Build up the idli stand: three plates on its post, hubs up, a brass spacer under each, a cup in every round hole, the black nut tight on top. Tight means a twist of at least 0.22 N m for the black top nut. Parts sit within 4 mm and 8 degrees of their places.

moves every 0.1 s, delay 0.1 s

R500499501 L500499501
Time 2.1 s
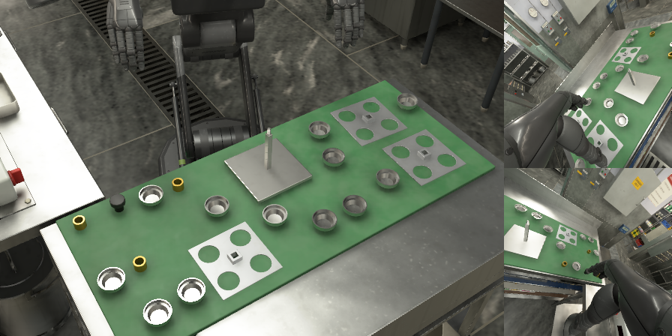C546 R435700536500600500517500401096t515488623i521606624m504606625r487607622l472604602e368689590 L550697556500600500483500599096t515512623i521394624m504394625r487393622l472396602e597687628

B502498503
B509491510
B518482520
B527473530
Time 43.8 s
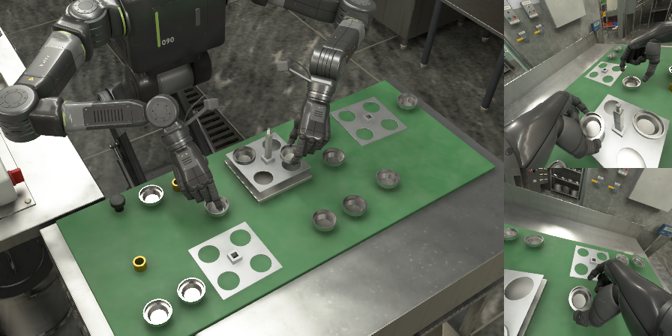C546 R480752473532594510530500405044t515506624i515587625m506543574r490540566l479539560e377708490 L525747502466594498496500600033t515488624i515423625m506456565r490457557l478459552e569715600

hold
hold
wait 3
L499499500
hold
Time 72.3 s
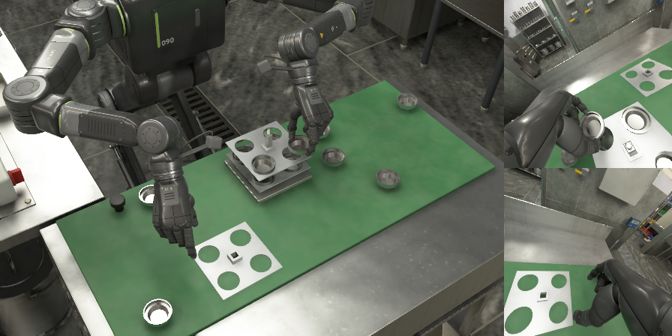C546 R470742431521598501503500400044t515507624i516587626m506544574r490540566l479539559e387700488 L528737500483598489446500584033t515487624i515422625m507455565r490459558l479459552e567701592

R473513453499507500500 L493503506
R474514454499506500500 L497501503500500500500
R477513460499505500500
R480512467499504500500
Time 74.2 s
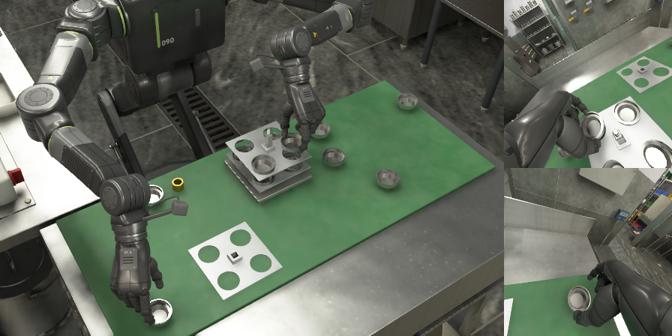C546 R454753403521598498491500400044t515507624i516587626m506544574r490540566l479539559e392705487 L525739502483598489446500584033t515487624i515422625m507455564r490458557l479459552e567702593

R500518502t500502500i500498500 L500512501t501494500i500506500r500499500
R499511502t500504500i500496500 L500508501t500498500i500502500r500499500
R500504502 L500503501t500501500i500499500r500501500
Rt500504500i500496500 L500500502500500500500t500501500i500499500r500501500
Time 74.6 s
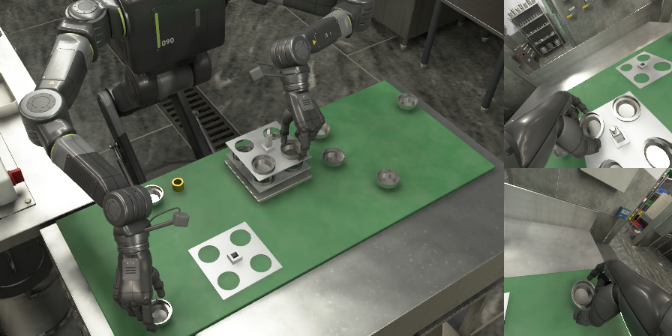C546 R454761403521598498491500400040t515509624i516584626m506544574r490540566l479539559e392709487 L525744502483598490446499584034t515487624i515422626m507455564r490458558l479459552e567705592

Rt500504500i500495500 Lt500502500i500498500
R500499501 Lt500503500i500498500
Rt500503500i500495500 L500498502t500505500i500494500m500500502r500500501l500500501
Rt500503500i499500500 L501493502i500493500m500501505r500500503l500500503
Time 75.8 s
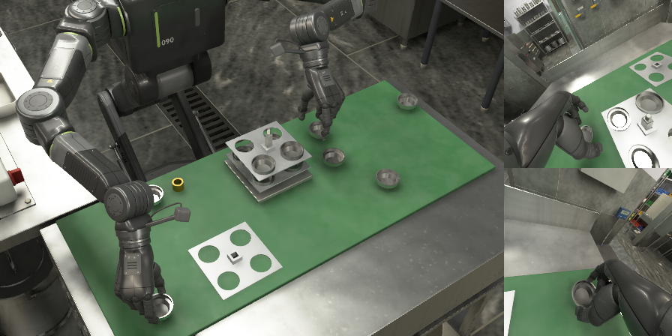C546 R455758406521598498491500400033t515513624i515578625m506544569r490540561l479539556e390707487 L539734513483598489443499582044t515494624i515413626m506456574r490460563l479461559e573700608

R519479547 L545504538500496500500r500500502
R520480552m500500497r500501498l500501498 L546507538500495500500
R521482554 L544507537500495500500
R521483555 L544509537500495500500
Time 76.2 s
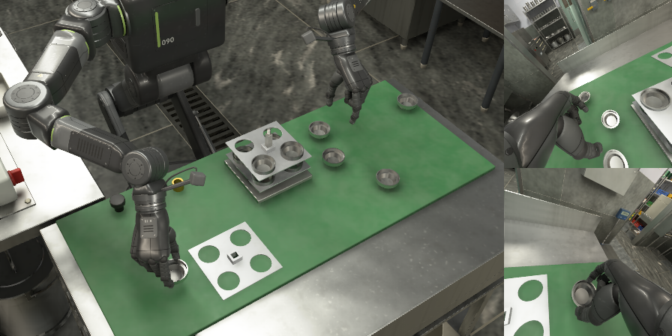C546 R462751423521598498491500400033t515513625i515578625m506544566r490540559l479540553e385704488 L558736528484598488438500579044t515494624i515413626m506456574r490460566l479461560e575702628

R522484555m500501500r500501499l500501499 L545509537500496500500
R521485554 L544510537500496500500
R522487555 L544510537500496500500
R522487555 L544511537500495500500
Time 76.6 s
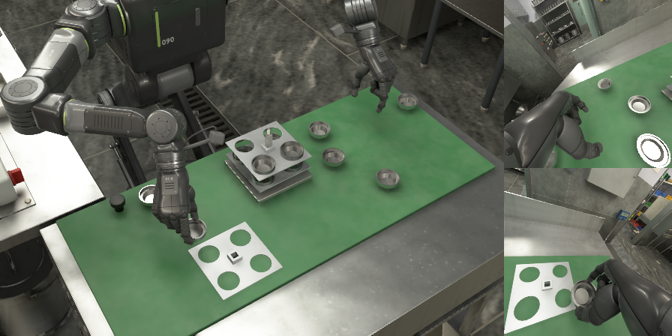C546 R471745445521598498491500400033t515513625i515578625m506544565r490542557l478541552e385701488 L576740543485598487433500575044t515494624i515413626m506456574r490460566l479461560e574704646

R522487555 L543512537500495500500
R522488556e526489498 L543513537500495500500
R522489556 L542514536500496500500
R521490555 L538514532500497500500
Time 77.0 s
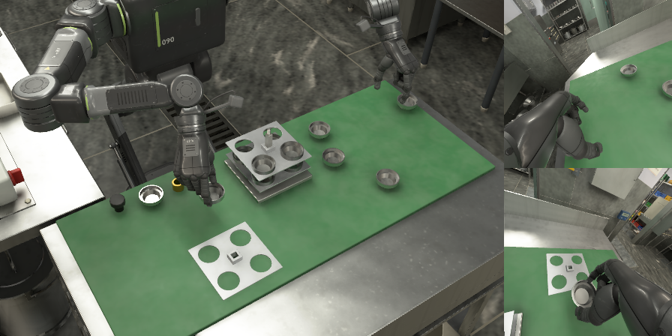C546 R481739470521598498491500400033t515513625i515578625m506545565r490542557l478541552e396697487 L596746560485598485428499570044t515494624i515413626m506456574r490460566l479461560e568704662

R521491556 L532513528
R521491555e541486504 L522510520499498499500
R521493554e542474508 L513506512499499499500
R519496550e540466512 L505502505
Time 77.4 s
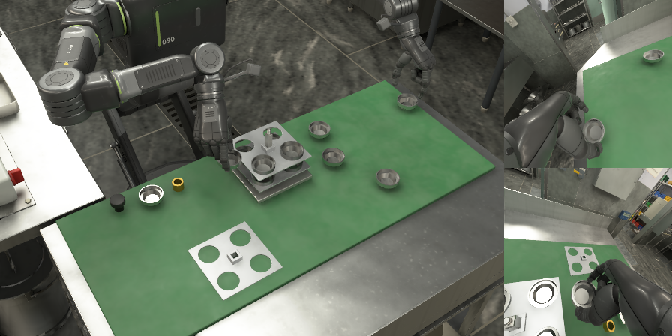C546 R490736492521598498491500400033t515513625i515578625m506545565r490542557l478541552e411691488 L608751569486598484426500568044t515494624i515413626m506456574r490460566l479461560e566703667

R515499544e536467514
R510503530e525477511 L498499500
R505506517e516489507 L498499500
R501503506e508496504
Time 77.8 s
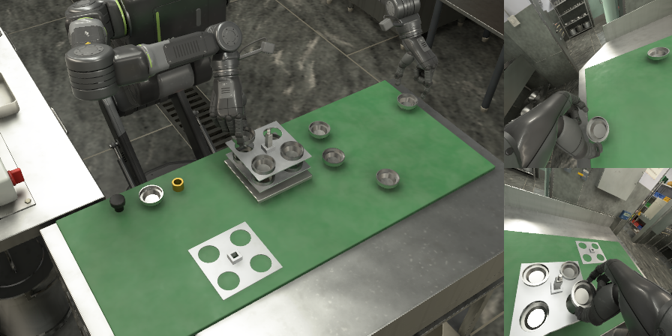C546 R496737507521598498491500400033t515513625i515578625m506545565r490542557l478541552e421682492 L609752570486598484426500568044t515494624i515413626m506456574r490460566l479461560e566704667

R499501502e502498501
hold
hold
hold
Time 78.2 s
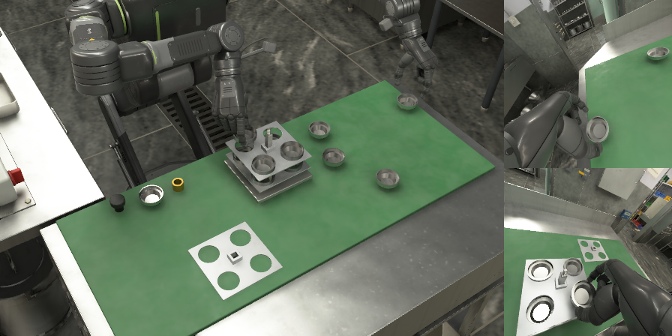C546 R496738509521598499491500400033t515513625i515578625m506545565r490542557l478541552e422680493 L609752570486598484426500568044t515494624i515413626m506456574r490460566l479461560e566703667

hold
hold
R498500499 L498498499
R497500499 L497498499
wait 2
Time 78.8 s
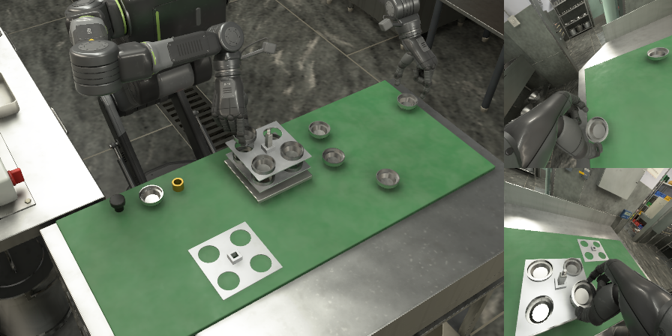C546 R496738508521598499491500400033t515513625i515578625m506545565r490542557l478541552e422681493 L609752570486598484426500568044t515494624i515413626m506456574r490460566l479461560e566703667

R499499500 L499498500
hold
R499501500 L499502500
R499508500 L499511500
R499513500 L498520500
R499515500 L498521500
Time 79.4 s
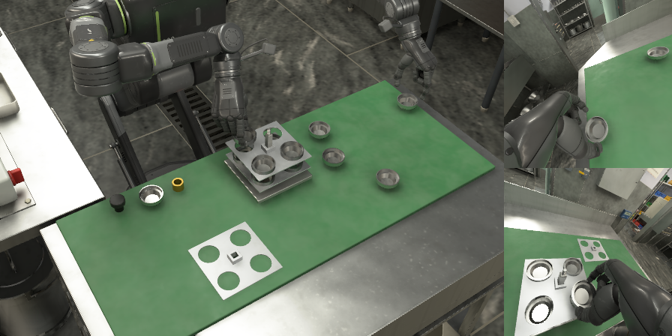C546 R496739508521598499491500400033t515513625i515578625m506545565r490542557l478541552e422681493 L609754570486598484426500568044t515494624i515413626m506456574r490460566l479461560e566704666

R499512500t501505500i500496500 L499517500t500495500i500503500
R499507500t500501500i500499500 L499509500
Rt500499500i500501500 Lt500495500i500504500
Rt500498500i500501500 Lt500496500i500504500
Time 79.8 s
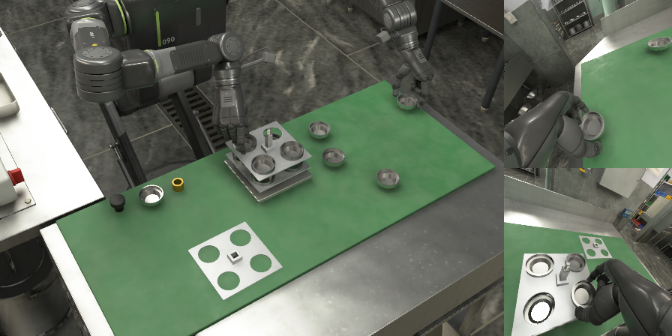C546 R496744508520598499491500400034t515513625i515578625m506545565r490542557l478541552e423684492 L609761570486598484426500568040t515490624i515415626m506456574r490460566l479461560e567704666

Rt500498500i500502500 Lt500497500i500504500
Rt500497500i500503500 Lt500497500i500504500
R498497501t500494500i500507500m500499503r500500502l500500502 Lt500497500i500505500
R498492501t500496500m500499505r500500504l500500503 Lt500496500i500500499
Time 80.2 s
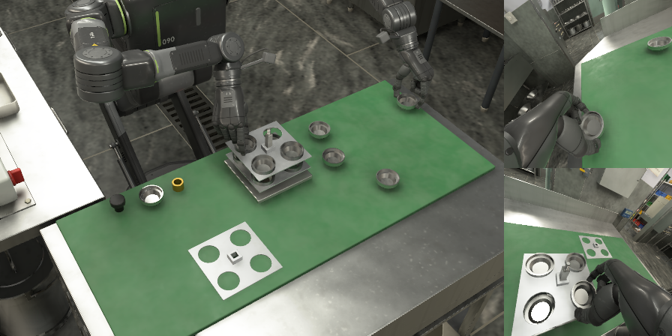C546 R496744508521598499491500400037t515510625i515581625m506545565r490542557l478541552e423684492 L609761570486598484426500568034t515487624i515419626m506456574r490460566l479461560e567704666

R497486499m500499507r500499503l500499504 Lt500498500i500503500
R496481494499499499500m500500506r500497504l500500503 Lt501493499i501507499m500500497r500500497l500500498
R495481485499497499500t500504500i500495500m500500505r500499506l501498505 L498497500t501495500l501500497
R495488470500493498500t500510500i500489500 L496494499t501493499i501508499m500500497r500500497
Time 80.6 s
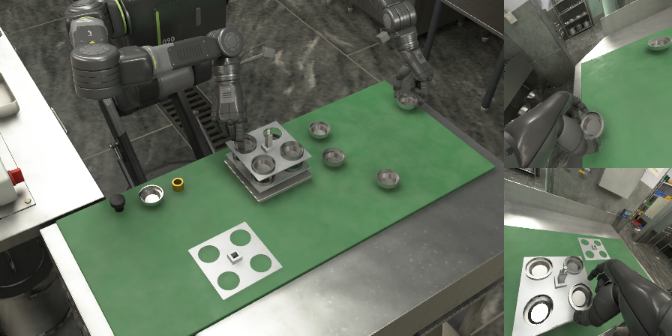C546 R496739507521598498492500400044t515506625i515586625m506544573r490540562l478541556e419681492 L609761570486598484426500568032t515485624i515420625m506456573r490460564l479461559e567704666

R495496455500488498500t500511500i500488500m500500501 L491489496m500500497r500500497l501499497
R494504445500485497500t500510500i500490500 L483484491t500492499m500500497r500500497
R494507442500483496500t500508500 L473481485m500500497l500500498
R494511441500482496500t500500499i500496499r500500499 L463480481m500500497r500499497l500500498
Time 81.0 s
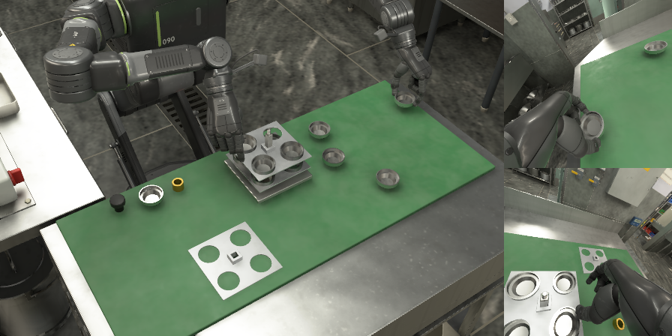C546 R495738492523597501506500400027t515517625i515574625m506543574r490540566l479539560e407684489 L606758568486598484426500568032t515486624i515421625m506456569r490460561l479460555e567704666

R495513441500482496500t501499500i500499500r499500500 L456481478501500500500
R495515441501482496500t500499500 L452481475m500500497l500499498
R496516441501483495500t500506500i500496500m500500499r500500499l500500499 L451483474e509500481
R496517442501483496500t500501500i500499500m500500501r501500500l501500500 L451484474m500499498r500499499e510496477
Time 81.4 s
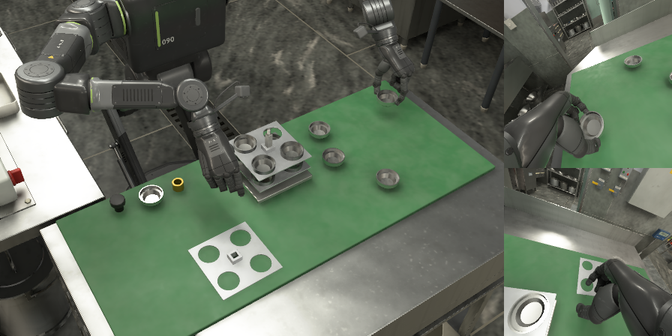C546 R493744465527596510533501406024t515519625i515572625m506543574r490540566l479539560e391693488 L587750558486598485426500567032t515486624i515421625m506456565r490459558l479460553e569705660

R497518445501483496500t500503500i500498500m500500501l501500500 L450484474e510498471
R497518450501486496500i500502500m500500501l500500501 L449485474e511500467
R497515459500490496500t500501500r499500500 L449486474
R498514473500495498500 L450487475
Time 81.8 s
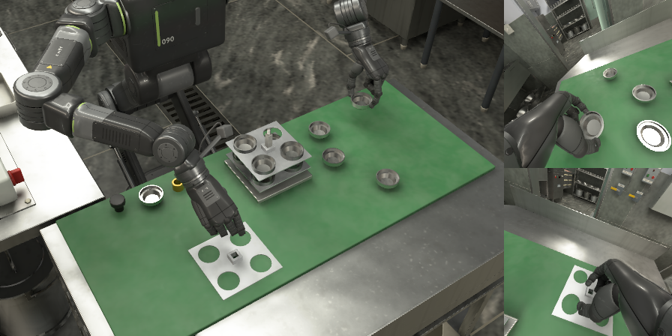C546 R492751444528594518552500415020t515522625i515571625m506543575r491540566l479539560e393700487 L567744548486598485426500567033t515486624i515421625m506455564r490458558l479459553e573704647

R499507486 L450487475
R500503495 L450488475
L449489474e501493443
L449490474
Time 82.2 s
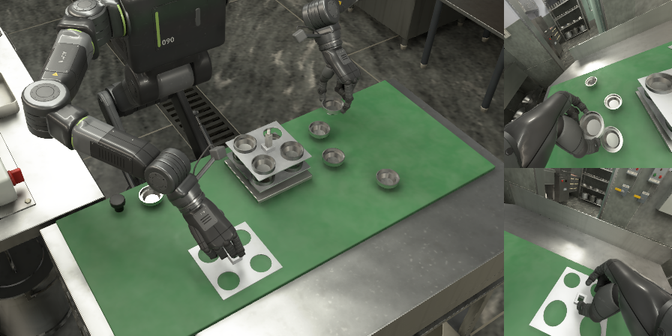C546 R492754438529594519555500416020t515522625i516572625m506543575r490540566l479539560e394702487 L547740537486598485426500567033t515486624i515421625m506455564r490458558l479459553e575703626

L449491474
R499499501 L449492474
L451494475
L456497478e483495450
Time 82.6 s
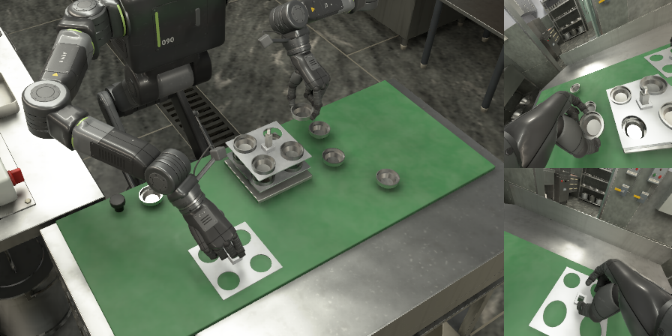C546 R492754438529594519555500416020t515522625i516572625m506543575r490540566l479539560e394702487 L527737526486598485426500567033t515486624i515421625m506455564r490458558l479459553e571701602

L465501483e484497461
L477504489499500500500e488500475
L488505495
hold
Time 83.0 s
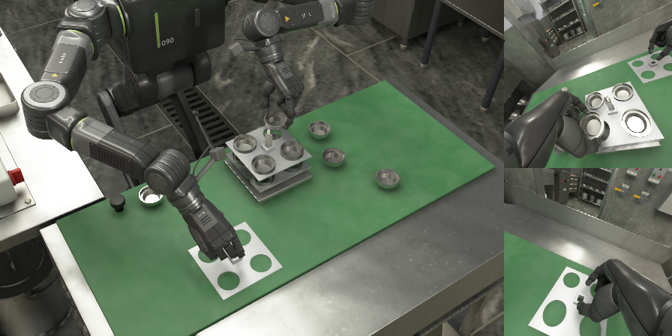C546 R491754438529594519555500416020t515522625i516572625m506543575r490540566l479539560e394702487 L514738519486598485426500567033t515486624i515421625m506455564r490458558l479459553e566700590

hold
hold
hold
Lt501492500
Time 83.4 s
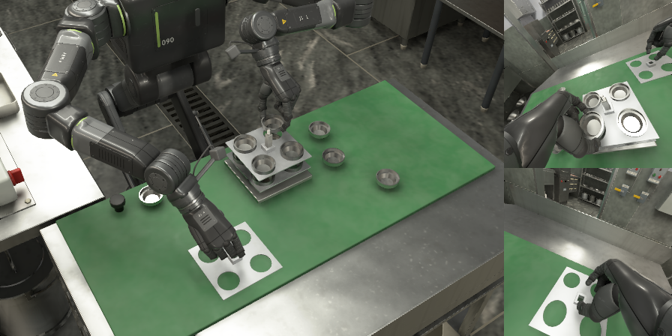C546 R491754438529594519555500416020t515522625i516572625m506543575r490540566l479539560e394702487 L514738519486598485426500567033t515486624i515421625m506455564r490458558l479459553e566701590

hold
hold
R501498502 L501499502
hold
hold
